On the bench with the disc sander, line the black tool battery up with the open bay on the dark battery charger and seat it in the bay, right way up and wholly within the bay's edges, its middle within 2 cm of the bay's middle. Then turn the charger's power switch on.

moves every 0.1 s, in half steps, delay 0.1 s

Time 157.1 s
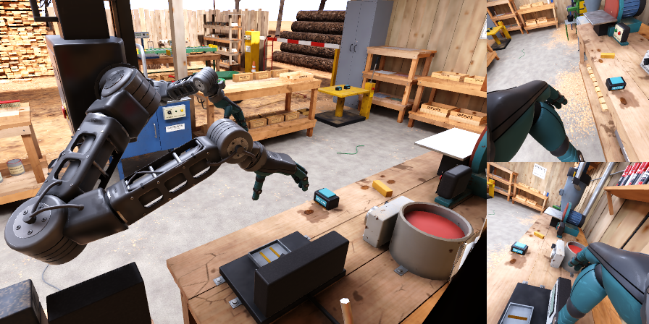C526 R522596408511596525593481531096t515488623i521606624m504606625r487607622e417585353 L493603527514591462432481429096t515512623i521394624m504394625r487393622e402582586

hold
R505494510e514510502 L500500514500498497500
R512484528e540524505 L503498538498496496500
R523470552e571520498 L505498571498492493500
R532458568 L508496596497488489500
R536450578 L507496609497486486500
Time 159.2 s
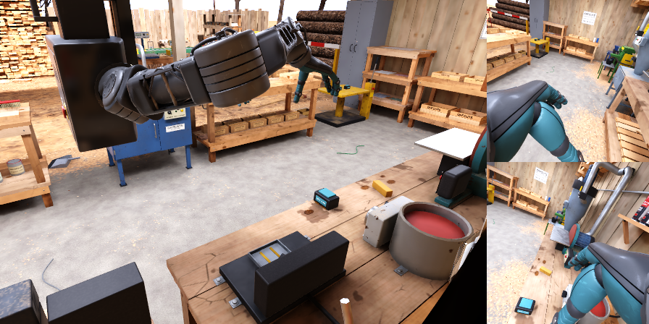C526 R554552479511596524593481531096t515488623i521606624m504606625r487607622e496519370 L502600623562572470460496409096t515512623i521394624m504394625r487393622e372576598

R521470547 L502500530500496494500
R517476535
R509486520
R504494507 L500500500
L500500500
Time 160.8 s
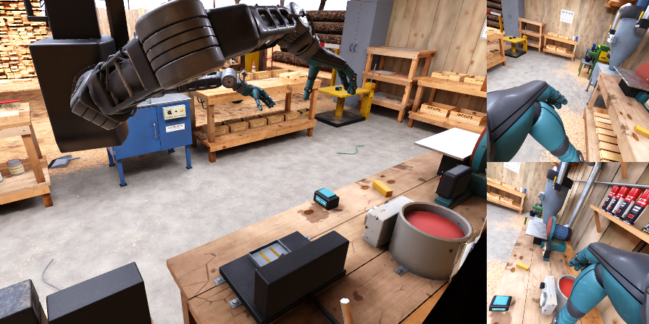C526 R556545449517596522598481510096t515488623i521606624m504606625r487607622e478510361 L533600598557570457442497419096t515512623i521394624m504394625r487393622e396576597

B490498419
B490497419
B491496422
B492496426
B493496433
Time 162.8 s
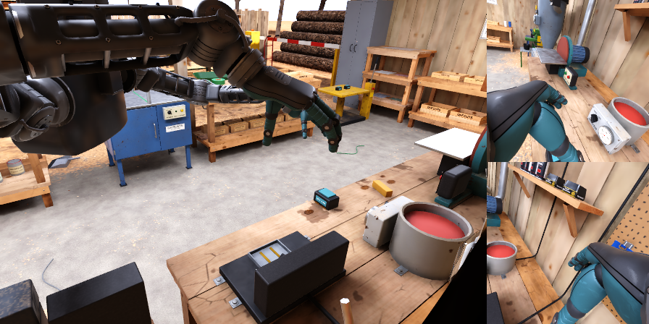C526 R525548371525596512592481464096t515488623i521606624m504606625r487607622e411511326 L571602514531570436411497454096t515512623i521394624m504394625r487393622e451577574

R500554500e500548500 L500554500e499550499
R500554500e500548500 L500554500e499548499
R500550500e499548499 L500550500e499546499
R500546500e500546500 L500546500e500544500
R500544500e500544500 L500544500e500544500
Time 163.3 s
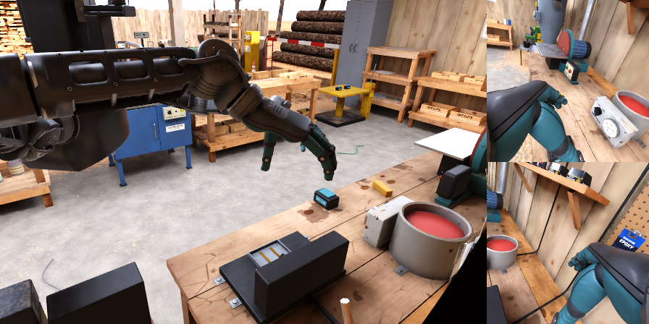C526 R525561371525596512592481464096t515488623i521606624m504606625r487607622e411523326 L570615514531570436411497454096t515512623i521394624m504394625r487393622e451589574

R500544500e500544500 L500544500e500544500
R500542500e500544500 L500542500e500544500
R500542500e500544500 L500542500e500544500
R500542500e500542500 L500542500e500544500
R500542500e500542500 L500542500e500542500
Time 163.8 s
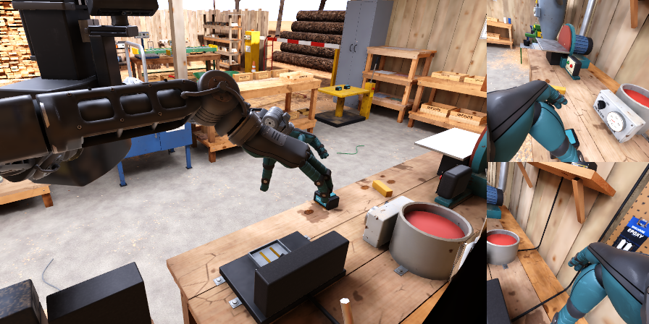C526 R525572371525596512592481464096t515488623i521606624m504606625r487607622e411535326 L570627514531570436411497454096t515512623i521394624m504394625r487393622e451601574

R500542500e500542500 L500542500e500542500
R500540500e500542500 L500540500e500542500
R500534500e499540501 L500534500e501540501
R500524500e499534501 L500524500e501532501
hold
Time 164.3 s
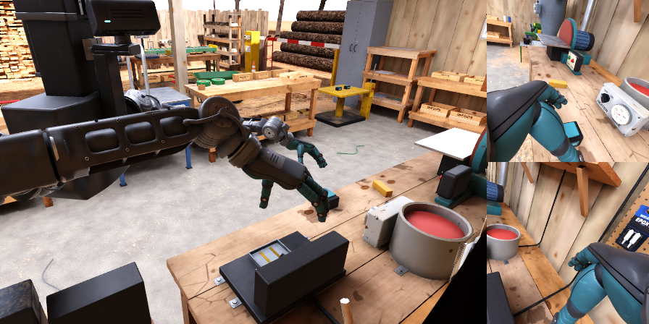C526 R525582371525596512592481464096t515488623i521606624m504606625r487607622e411545326 L570637514531570436411497454096t515512623i521394624m504394625r487393622e451611574

hold
hold
R500502500
hold
L501504501i500502501r500505500
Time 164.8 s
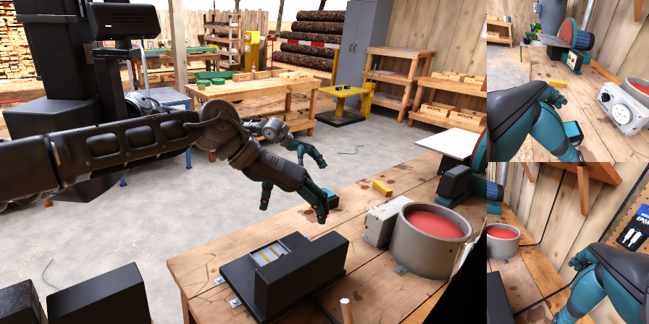C526 R525583371525596512591481464096t515488623i521606624m504606625r487607622e411547326 L570637514531570436411497454096t515512623i521394624m504394625r487393622e451613574

L512514511499498499500t500488503i500507502m500504501
L522526523497496497500t500496501i500503501m500504500r500503500
L531540534496494496500t500482503i500510502m500508500
L538548539496494496500t500503499i500499499m500501499
L536548537494494497500i500498499
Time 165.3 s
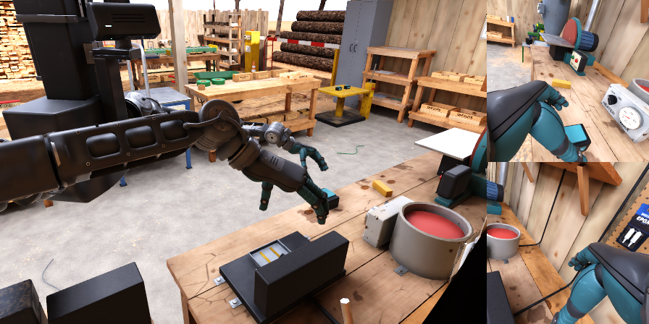C526 R525583371525596512591481464096t515488623i521606624m504606625r487607622e411547326 L575643519534568436413498451083t515500626i521403627m504400625r488398622e452615572

L533542529496494496500m500498500
L523534519i500498500
L514526508499498499500
L507514504
hold
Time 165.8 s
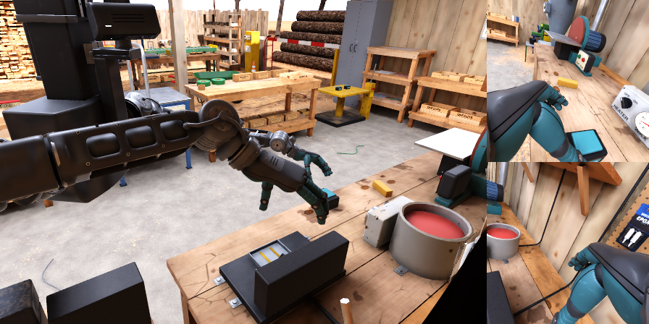C526 R525583371525596512591481464096t515488623i521606624m504606625r487607622e411547326 L582652524538566435414498449095t515508624i521398625m504398625r488397622e454618568

hold
L501502496
L505514486
L509530476t500494500i500505500m500505500r500505500
L515544467
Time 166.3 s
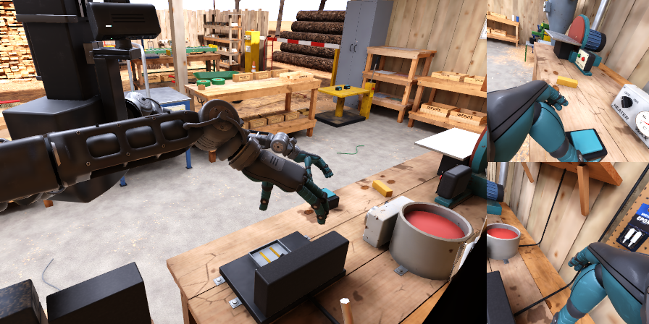C526 R525583371525596512591481464096t515488623i521606624m504606625r487607622e411547326 L583654522538566435414498449094t515508624i521398626m504398625r488398622e455618567

L517550461t500494500i500504500m500505500r500505500
L519550460t500497500i500504500m500504500r500504500
L519546463t500491501i500504501
L518538470t500499500i500502500r500502500
L515528478
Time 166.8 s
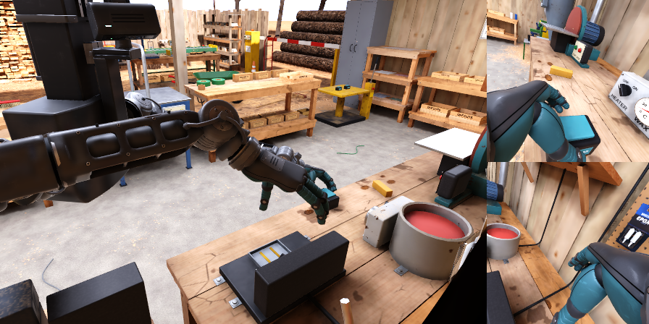C526 R525583371525596512591481464096t515488623i521606624m504606625r487607622e411547326 L587666513537566435414498449076t515497625i521406626m504406625r488405622e459623556

L508516488
hold
hold
Lt500494500i500504500m500505500r500505500
hold
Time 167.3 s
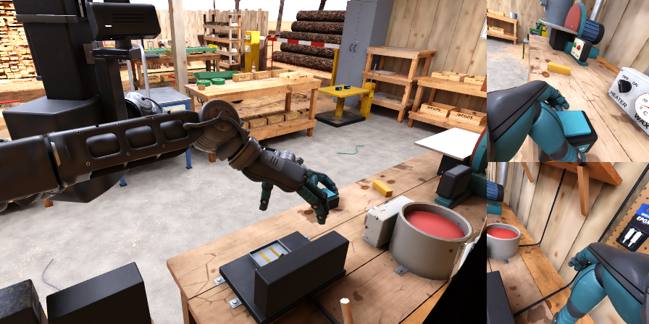C526 R525583371525596512592481464096t515488623i521606624m504606625r487607622e411547326 L588669511538566435414498449078t515499624i521407626m504406625r488406622e461623552

Lm500505500r500505500
Lt500495500i500504500m500505500r500505500
Lt500495500m500505500r500505500
Lt500495500i500503500m500505500r500505500
Lt500495500i500504500m500505500r500505500
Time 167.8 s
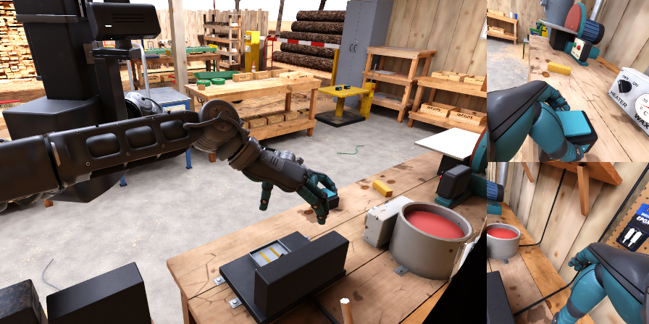C526 R525583371525596512591481464096t515488623i521606624m504606625r487607622e411547326 L588669511538566435414498449062t515491624i521413626m504415625r488414622e461623552

Lt500501500m500505500r500505500
Li500504500m500501500r500505500
Li500504500r499500500
Li500504500m500499500r500499500
Li500504500
Lt500491500m500503500r500501500
Lt501474497i500513498m500508499r500503500
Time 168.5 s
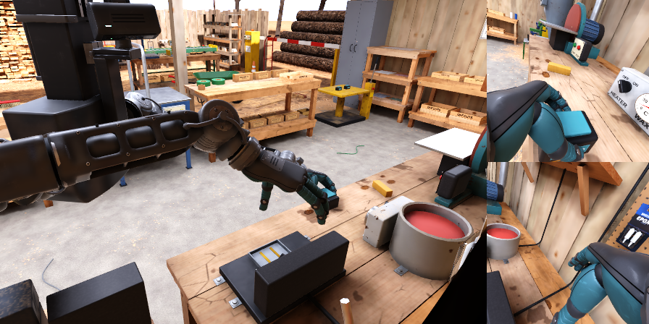C526 R525583371525596512591481464096t515488623i521606624m504606625r487607622e411547326 L588669511538566435414498449059t515492624i521419626m504417625r487418622e461623552

Lt503459490i499522495m500512497r500506499
Lt504456488i499525494m500513497r500507499
Lt504455487i499527494m500515497
Li500527494
Lt503455486
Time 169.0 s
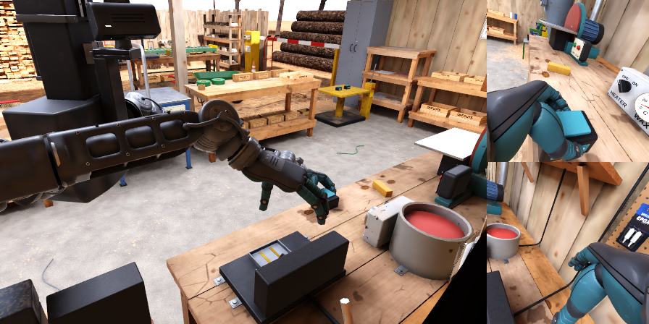C526 R525583371525596512592481464096t515488623i521606624m504606625r487607622e411547326 L588669511538566435414498449054t515489625i520420625m504420625r487420621e461623552

Lr501506499
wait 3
L499476499
L497450497e498484523
L497418492499510499500
L493404487500522500500
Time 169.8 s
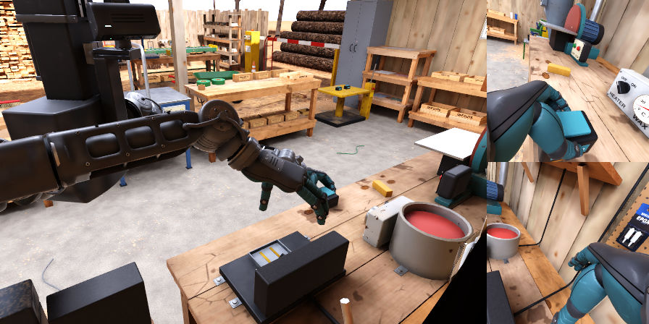C526 R524583371524596512592481464096t515488623i521606624m504606625r487607622e411547326 L587665510538566435414498448053t515489624i521421625m504420625r487420621e461623553

L481406474500532500500
L469422460500538500500
L457446446500540500500
L450464436499540499500
L446484432500540500500
